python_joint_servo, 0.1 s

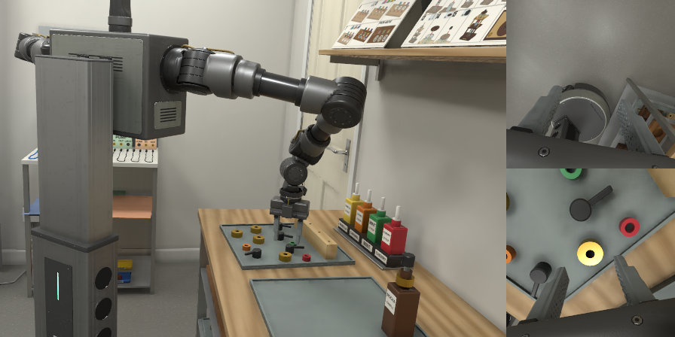R joints 74 77 -121 121 -49 -25 -67, 272 -463 79, 0 0 -100, 22 -98 0, 56. L joints 102 69 -115 109 -76 0 -6, 426 483 235, 0 0 -100, 70 -72 0, 68. Torso joints 870. Base. Camera -993 -975 598, 87 44 -22, 47 -88 7
right.servo_j([1.285, 1.344, -2.115, 2.112, -0.852, -0.442, -1.174])
right.gripper.move(0.056)
left.servo_j([1.784, 1.201, -2.005, 1.905, -1.321, -0.007, -0.110])
left.gripper.move(0.068)
torso.move(0.870)
base.move(0.000, 0.000, 0.000)

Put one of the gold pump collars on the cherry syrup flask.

right.servo_j([1.266, 1.333, -2.119, 2.093, -0.827, -0.445, -1.187])
